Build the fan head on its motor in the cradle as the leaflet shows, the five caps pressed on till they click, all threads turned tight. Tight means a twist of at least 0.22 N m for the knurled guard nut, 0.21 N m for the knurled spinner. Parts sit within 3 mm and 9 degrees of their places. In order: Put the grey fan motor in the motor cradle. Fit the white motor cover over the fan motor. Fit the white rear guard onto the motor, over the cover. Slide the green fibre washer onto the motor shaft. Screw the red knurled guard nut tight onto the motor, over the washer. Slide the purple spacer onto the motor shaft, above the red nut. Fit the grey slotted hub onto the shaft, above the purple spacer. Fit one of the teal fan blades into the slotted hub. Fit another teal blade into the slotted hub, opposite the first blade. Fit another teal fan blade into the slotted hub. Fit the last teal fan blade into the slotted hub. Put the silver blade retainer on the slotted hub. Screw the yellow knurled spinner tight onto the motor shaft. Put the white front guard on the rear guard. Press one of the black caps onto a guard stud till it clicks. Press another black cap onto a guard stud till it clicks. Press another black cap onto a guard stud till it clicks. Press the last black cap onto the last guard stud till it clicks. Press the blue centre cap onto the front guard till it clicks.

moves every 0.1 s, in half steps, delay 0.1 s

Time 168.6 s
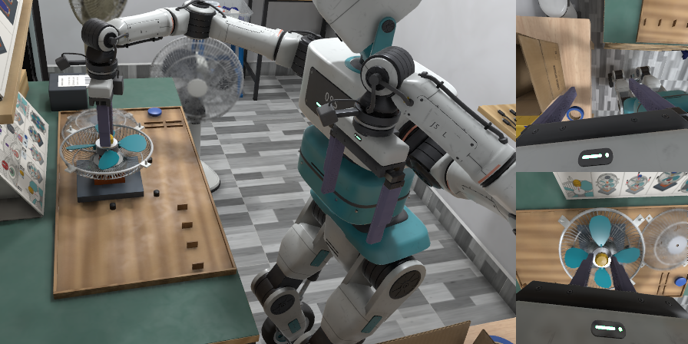C535 R426683526499600500489500599031e474622584 L555643424500600500455500589128e612607385

R500500500501502498490
R500500500500506500490
R500500500500524500490
R500500500500550500500
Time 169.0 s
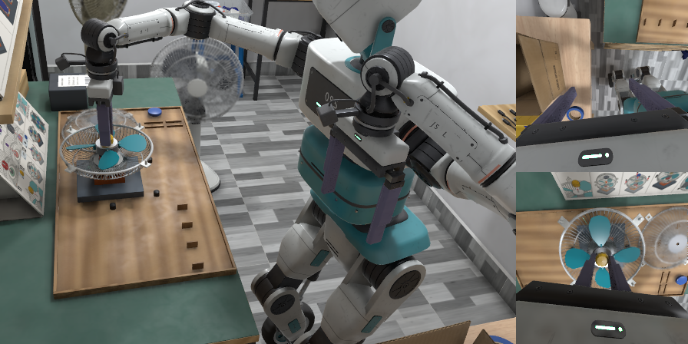C535 R426683526500600500497500600030e474622583 L555643424500600500455500589128e612607385

R500500500500580500500
R499500502500604500500
R499500502500614500500
R499500502500616500500e502494501
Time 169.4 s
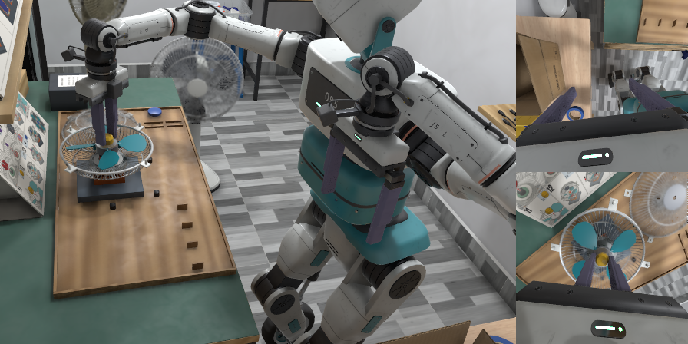C535 R426683525500600500563500577030e474622583 L555643424500600500455500589128e612607385

R499500502500616500500
R501500503500616500500
R502502501500616500500
R502502501500616500500e502492501
